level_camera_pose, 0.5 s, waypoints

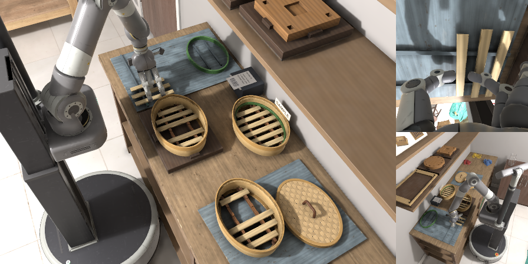R -235 1281 1270, 5 99 -11, 43 -12 -90, 24, tips 0 -25 158, 30 124 157, 0 23 160, -30 124 157. Base. Camera 2134, 0 79 61, 100 0 0
R441820567505599489543488410024t500500500i500500500m500500500r500500500 B500500500

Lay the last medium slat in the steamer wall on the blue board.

R441823567505599489543488410024t500501500r500500501
